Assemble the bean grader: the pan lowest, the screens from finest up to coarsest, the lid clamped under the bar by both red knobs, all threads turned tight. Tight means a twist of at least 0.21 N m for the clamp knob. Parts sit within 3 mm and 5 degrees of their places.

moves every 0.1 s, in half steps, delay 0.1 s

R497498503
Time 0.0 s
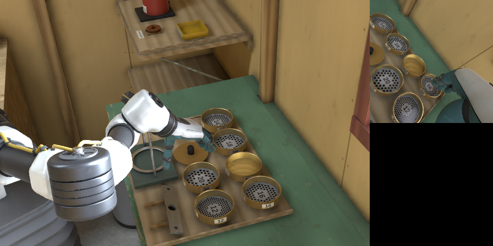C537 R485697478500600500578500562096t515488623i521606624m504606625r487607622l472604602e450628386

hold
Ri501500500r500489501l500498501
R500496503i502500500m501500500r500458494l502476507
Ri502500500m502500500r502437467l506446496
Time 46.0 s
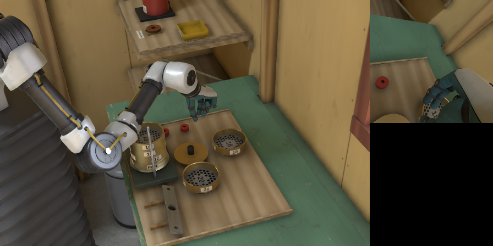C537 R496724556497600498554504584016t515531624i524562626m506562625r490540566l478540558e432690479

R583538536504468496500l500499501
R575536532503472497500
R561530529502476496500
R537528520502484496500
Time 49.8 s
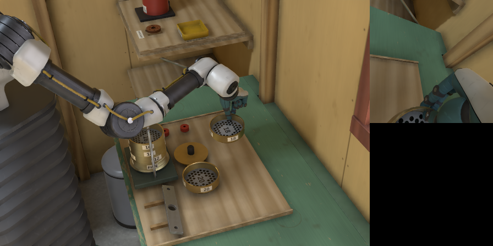C537 R517731564500600499536501593000t514541624i524550626m507552624r490540559l479540553e443683500

R444432459499532501500
R443434457500534503500t508542474r499501499l500501499
R441438459500534503500
R435446461497534503500
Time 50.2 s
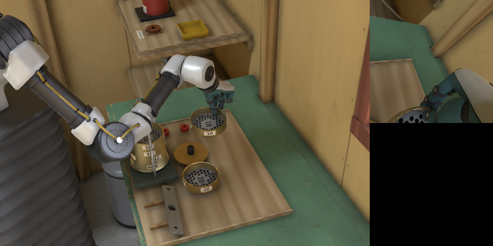C537 R505717554499600499558501581000t514541624i524550626m507552624r490541557l478541551e438686481

R431458465497534503500i493478488r500501499
R422472470499534501500
R415486474499534501500
R411494475498534504500
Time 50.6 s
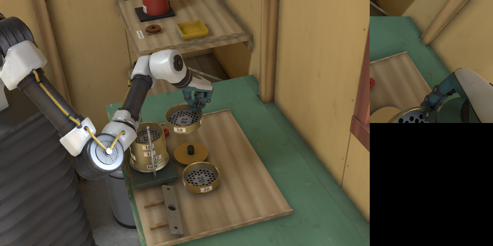C537 R489710546498600498577502563000t514541624i524550626m507552624r490542556l478542551e434684466

R411496478498534504500
R417498480497532503500
R429500484497526503500
R448508490497518503500
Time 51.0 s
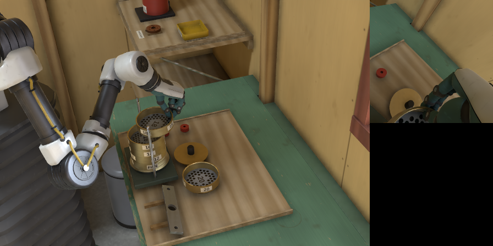C537 R471709540496600499591504542000t514541624i524550626m506552624r490542556l478542551e416695468

R470520497497510503500
R487518501
hold
hold
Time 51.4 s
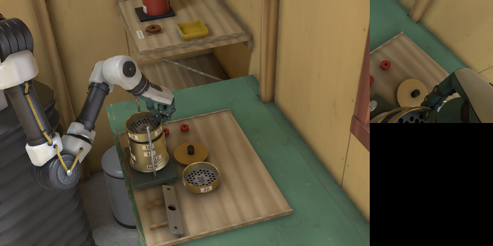C537 R465713539495600498593505536000t514541624i524550626m506552624r490542556l478542551e403700474

Rt510542474m498482490r500501499
hold
hold
R497498503
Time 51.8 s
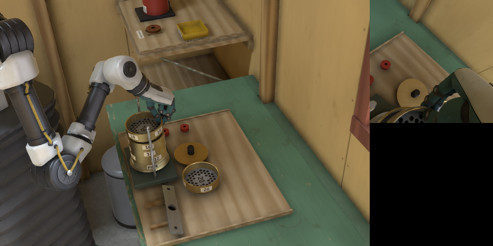C537 R465713539495600498593505536000t514541624i524550626m506552625r490543556l478542551e403700474

R497498506
hold
R498498504
hold
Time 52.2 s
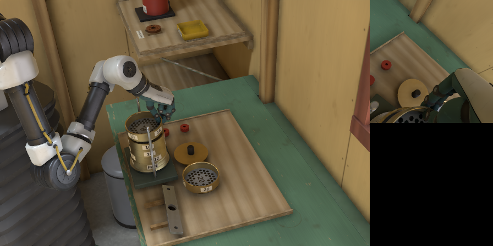C537 R465713540495600498593505536000t514541624i524550626m506552625r490543556l478542551e403701475

hold
R501506507497502503500
R501514513494502505500
R501516513496500504500
R500512506
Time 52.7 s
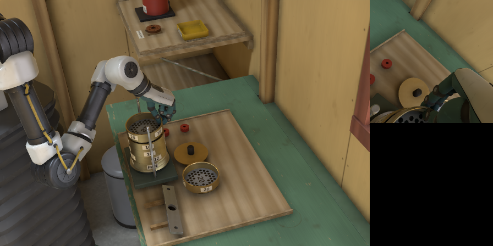C537 R465715540493600496593508535000t514541624i524550626m506552625r490543556l478542551e402702478

R499510501
R499508501
hold
hold
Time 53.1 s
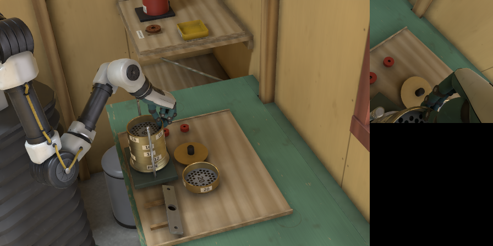C537 R466718541493600495593508536000t514541624i524550626m506552625r490543556l478542551e401702479

R497500503t508534482i495482491m499486492
Rt503512496i498494498m499495498
R499498501t500499500i500501500m501501500
R499490501i500501500m501501500
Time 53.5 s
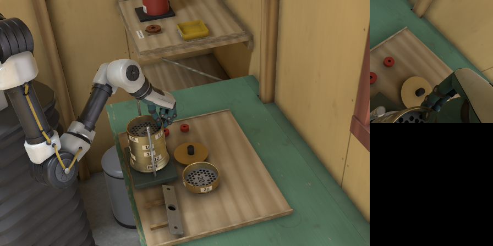C537 R465718541493600495593508536000t514539625i523551626m505553625r490543556l478542551e400702479

R499474501t500498500i500503500m501503500
R500456503t500496499i500507499m500506500r500500501l500500501
R503440503500494500500t501492499i501515500m501510500r500498504l500500503
R510434502501488499500t501494500i500509500m500507501r500499504l500499503
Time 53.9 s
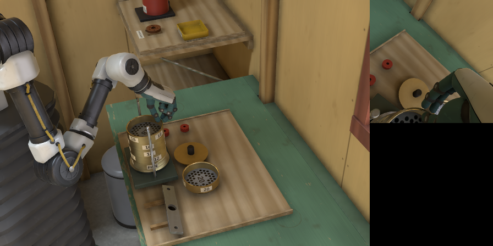C537 R466711541493600496593508536006t514536624i523556625m506557625r490543556l478542551e403702480

R533466497501482499500i500503500m500503500r500498506l501498505
R554506494501480499500l500499503
R567528494501478499500r500500504l500500503
R578536494503476497500t500501500r500500502l500500502
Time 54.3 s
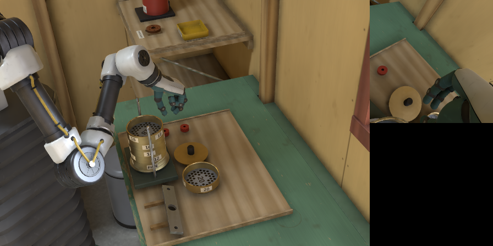C537 R475707540495600495587507549016t515531624i524562625m506562625r490540563l478540556e421692466

R585542493504474496500r500500502
R587546489504472496500r500500502
R578552479504470496500l501500501
R559564463504468496500r500500501
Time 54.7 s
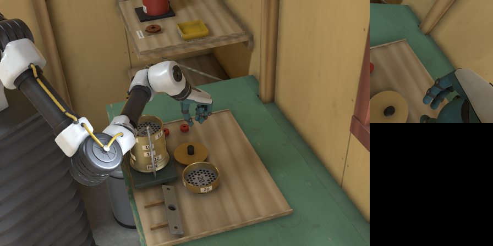C537 R493717537497600497575504566015t515532624i524562625m506562625r490540565l478540558e436675453

R535570452504470496500
R515568448504474496500l500499501
R502558455503480497500
R499546472501488499500
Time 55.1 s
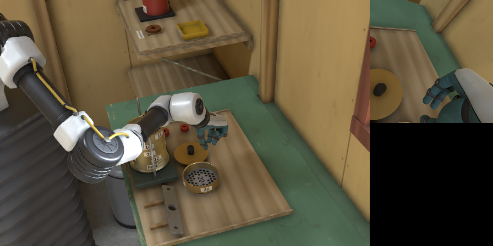C537 R500732527500600499560501580015t515532624i524562625m506562625r490540566l479539559e438666447

R498530489501496499500
R499514499
R499502501
hold
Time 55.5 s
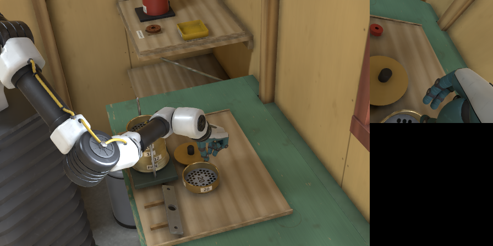C537 R500738525500600500557500582015t515532624i524562625m506562625r490540566l479539560e436668446

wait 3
R499496501
R499496499
hold
hold
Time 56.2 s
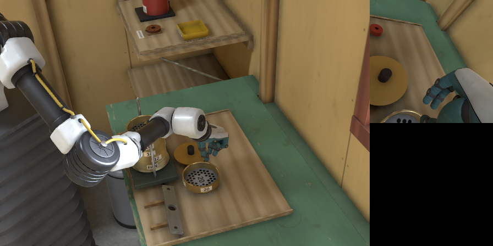C537 R500738524500600500557500582015t515532624i524562625m506562625r490540566l479539560e436667446

hold
R498510504500498500500
R500522506
R498534504
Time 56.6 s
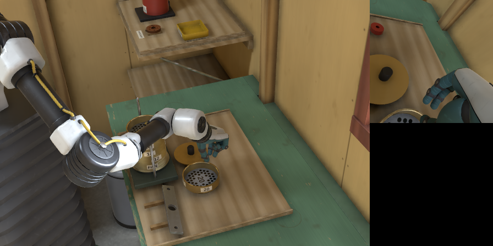C537 R500740525500600500556500583015t515532624i524562625m506562625r490540566l479539560e436668446

R498538504t500505500i500495500m500496500
R500536503
R499526501t500505500i500495500m500496500
R497512503t500504500i500494500m500496500
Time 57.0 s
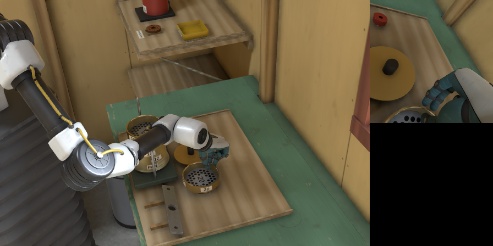C537 R500748525500600500556500583008t515536624i524558625m506559625r490540566l479539560e431677451

Rt500504500i500495500m500496500
Rt500504500i500494500m500496500
Rt500499500m500496500
Rt500502499i500498499m500498500
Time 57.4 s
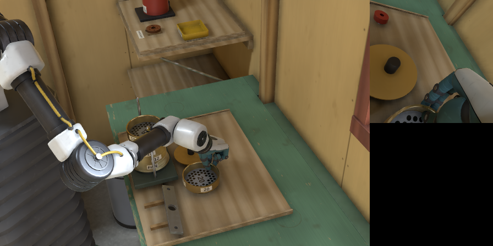C537 R500749525500600500556500583000t515539625i524553626m506554625r490540566l479539560e430679453

Rt502518493i497491496m500494496r500500499l500500499
R499494501t504534483i495485492m499488492r500500497l501500497
R499486501t506543474i494479488m498482488
R499470501t507541475i496477488r500500497l501501497
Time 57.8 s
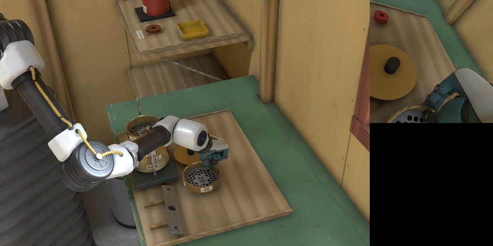C537 R500748525500600500556500583000t513541624i519552625m506553624r490540564l479539558e430678452

R498454504m498483490r500500497l501500497
R499434514499508501500i496479489r500500497l500500498
R499420525499516501500r500500497l500500498
R499410541499524501500
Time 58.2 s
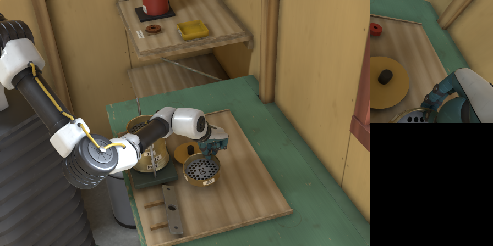C537 R500737527500600500560500580000t514541624i523550625m507553624r490540561l479539555e434672448

R499406552499532501500i495481490r500501497l500501498
R498404558499536501500
R497406556497536503500
R488414549497534503500m497482489r499501498l500501499
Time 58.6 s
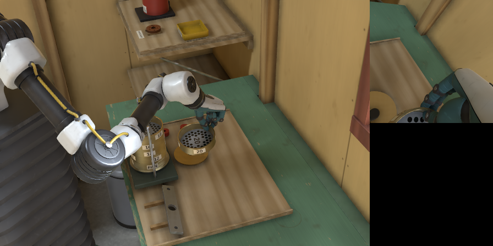C537 R500717537499600500577501564000t514541624i524550625m507553624r491541558l479540552e438672453

R473424538499536501500
R447448516499536501500
R424470496497536503500
R409486482497534503500t508541475r500502499l500501499
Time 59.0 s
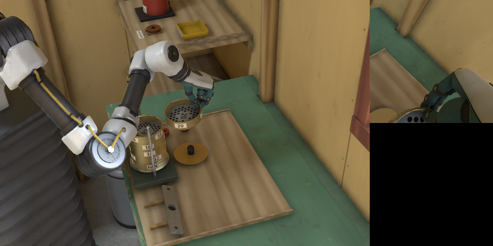C537 R492704543497600500591503541000t514541624i524550625m507553624r490542556l478541552e435684468

R399494475498534504500
R405500475497532503500
R417502480497526503500
R444514489497516503500
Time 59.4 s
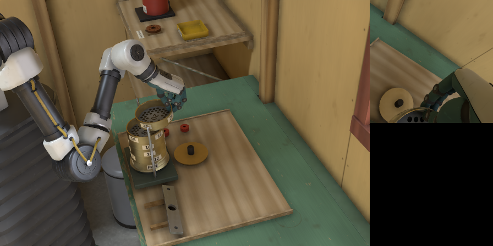C537 R472703538496600500599504516000t514541624i524550625m507553624r490543556l478542551e416698478

R471522494497508503500
R487516498
hold
R499500501
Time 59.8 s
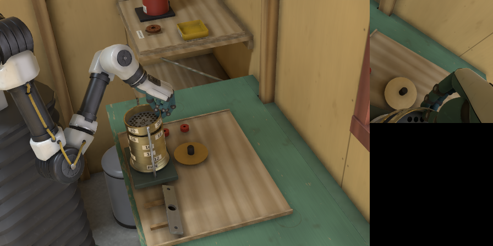C537 R466706536495600500599505510000t514541624i524550625m507553624r490543556l478542551e403702483

hold
R498498504499500501500
R499506511497500508500
R501516516495500515500
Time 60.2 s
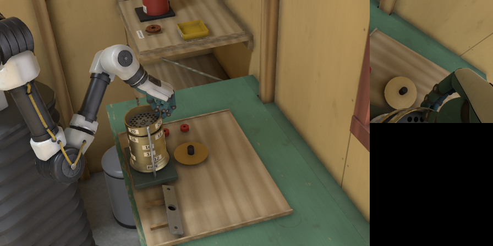C537 R466707537492600499599508510000t514541624i524550625m507553624r490543556l478542551e404702484

R501518513495500512500
R500514506
R497510503
R496506501
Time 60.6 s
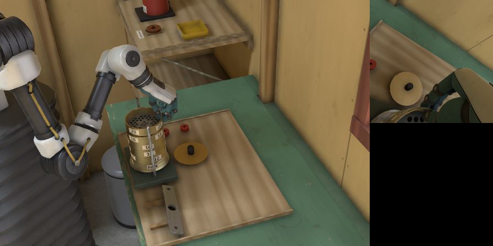C537 R467711538487599496599513510000t514541624i524550625m507553624r490543556l478542551e405702486

R499502501
R499500501t509541475
hold
hold
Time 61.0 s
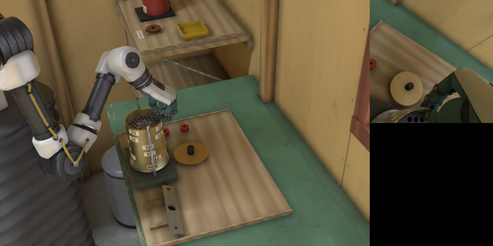C537 R466711538487599497599513510000t515541624i524550625m507553624r490543556l478542551e405703486

R499502501t504523490i497490496m498490495
Rt499500500i500499500m500499500
R499498501t500498500i500502500m501502500
R499492501t501500500i500501500m501501500
R497474503t501499500i500502500m500502500
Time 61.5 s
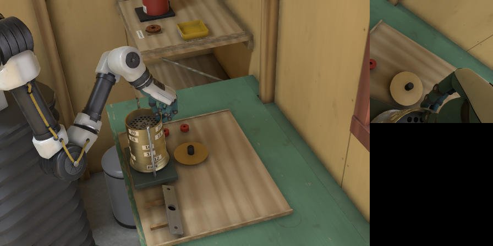C537 R466711538487599497599513510001t514538624i524552625m507554624r490543556l478542551e405702486

R498458504500498500500t500497500i500505500m500504500
R505458506501488499500t500483499i501521500m500517500r500499502l500499501
R515466508501478499500t500484500i500517500r500498506l501498505
R523484511501470499500i499513500r500498504l500498504
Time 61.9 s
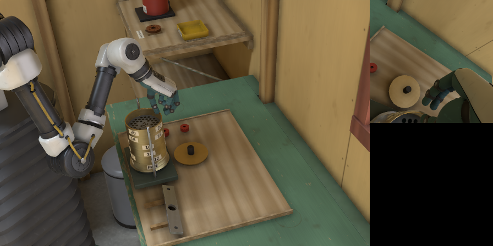C537 R468704539488599496598513516021t515529624i525565626m507565625r490543557l478541551e410701486

R526500511501466499500t500496500m499504501r500498506l501498506
R526508511503464500500r500499505
R525508513504464499500l501500504
R523508514504466499500l500500502
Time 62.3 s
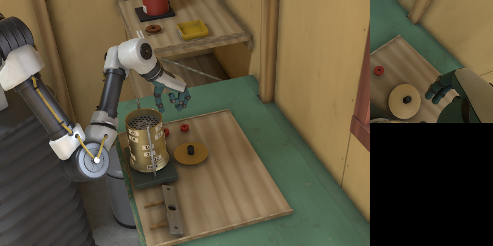C537 R474704541489599495590512541035t515522624i523572626m506572625r490540564l479539558e423694473

R523508514504464499500r500500502
R523508514504464499500r500500501
R525508513504466499500
R525510513503466500500
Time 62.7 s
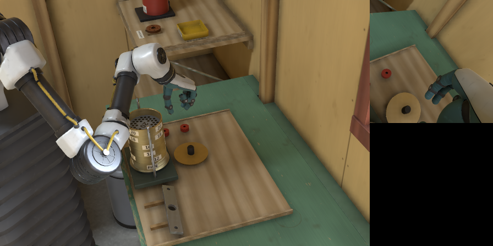C537 R480706543492599494576510564036t515521624i523572626m506572625r490540566l478539559e433681460

R522512512504464499500
R517514509503464497500
R511518506503464497500
R505524506504466499500
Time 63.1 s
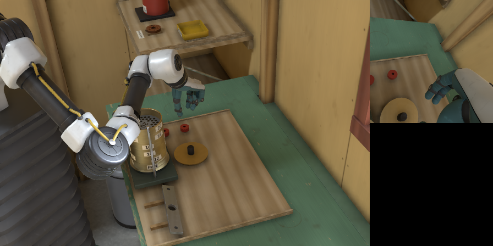C537 R484710545494600494556508583036t515521624i523572626m506572625r490540566l478539559e440673456

R503526503503466500500
R500528503503464500500
R500528503503464497500
R497530503503464497500
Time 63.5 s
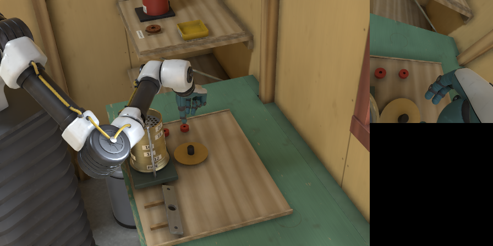C537 R485716545496600495532506595036t515521624i523572626m506572625r490540566l478539559e441671455

R496530501503464500500
R499528501503464500500
R499528501501464499500
R499528501501464499500
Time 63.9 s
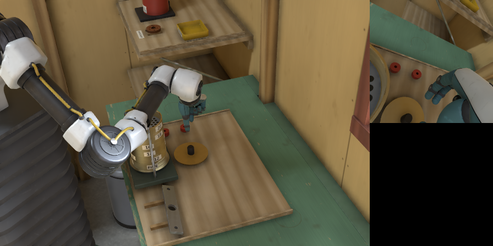C537 R485723545497600496505504600036t515521624i523572626m506572625r490540566l478539559e440674458

R499528501504464499500
R499528501504464499500
R497530500501464499500
R497528500501466499500
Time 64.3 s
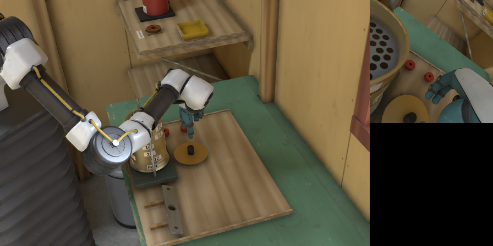C537 R485730545499600498477502597036t515521624i523572626m506572625r490540566l478539559e440678464

R499526501501468499500
R499526501501476499500
R499524501501486499500
R497514500
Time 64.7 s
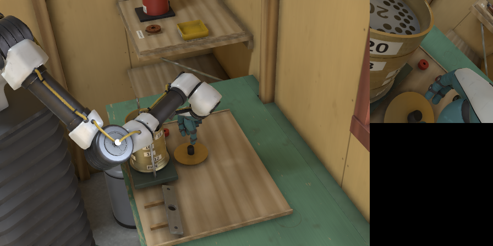C537 R485737545500600499458500591036t515521624i523572626m506572625r490540566l478539559e439682471

hold
hold
hold
R500516500
R500536500t500505500i500494500m500495500
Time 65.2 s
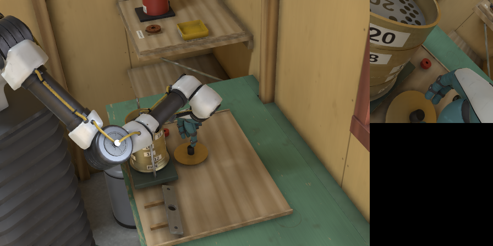C537 R485738545500600500457500590036t515521624i523572626m506572625r490540566l478539559e439683473

R499542501
R499536501i500494500m500495500
R499520499t500504500i500494500m500494500
R497506500t500504500i500494500m500495500
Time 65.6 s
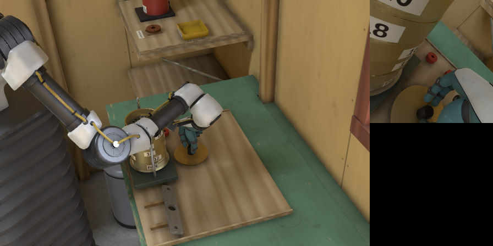C537 R485747545500600500457500590026t515526624i523566626m506567626r490540566l478539559e437686477

Rt500504500i500494500m500494500
R499496501t500504500i500494500m500494500
Rt500499500i500494500m500494500
Rt501504499i500497499m500498499
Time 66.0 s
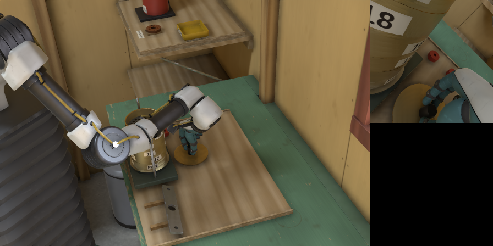C537 R485748545500600500457500590017t515529625i524560626m506561626r490540566l478539559e436687477

Rt501511497i499497498m500497497r500500498l501501498
Rt502518495i499496497m500496496r500500497
R499492501t501516496i499494498m500494497r500500497l501501497
R499486501i499492497m500493497r500500497
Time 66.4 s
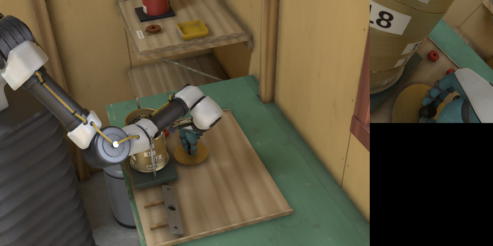C537 R485748545500600499457500590015t515530624i524559625m506561625r490540564l479540558e436687477

R497472500t501513496m500492497r500500497l500500498
R497458500r500500497l500500498
R503442500500506500500
R508432503500516500500t501514496i498493498r500501497l500501498
